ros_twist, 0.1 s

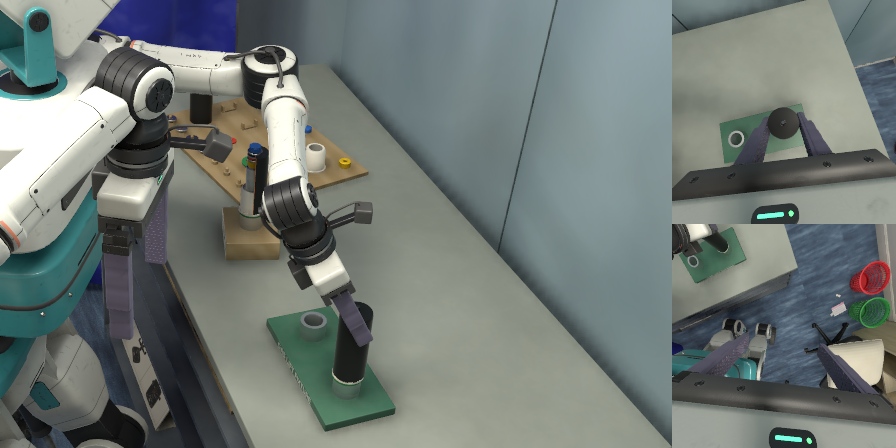R 300 -279 1151, 0 0 -100, 0 -100 0, 128. L 547 3 912, 43 18 -89, 41 -91 1, 50. Base. Camera 557 -1138 1864, -4 83 -56, 99 12 10

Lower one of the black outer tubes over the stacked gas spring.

right_twist: {linear: {x: 0.000, y: 0.000, z: 0.000}, angular: {x: 0.00, y: 0.00, z: 0.00}}
right_gripper: {position: 0.128}
left_twist: {linear: {x: 0.000, y: 0.000, z: 0.000}, angular: {x: 0.00, y: 0.00, z: 0.00}}
left_gripper: {position: 0.064}
cmd_vel: {linear: {x: 0.000, y: 0.000}, angular: {z: 0.00}}
